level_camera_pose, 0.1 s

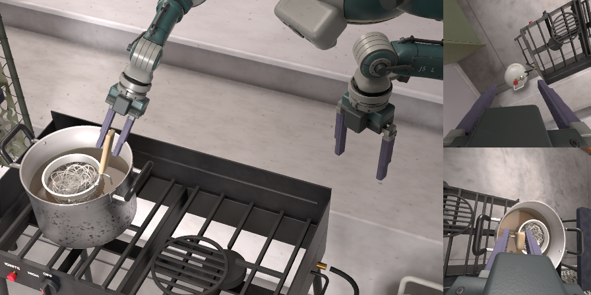R -285 1108 1179, -43 86 -29, -87 -31 37, 30. L 215 922 930, 0 100 0, -71 0 71, 80. Camera 1375, -2 69 72, 100 3 0
R429777545457586471413469537030 L554731483500600500429500571080

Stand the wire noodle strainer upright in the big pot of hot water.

hold
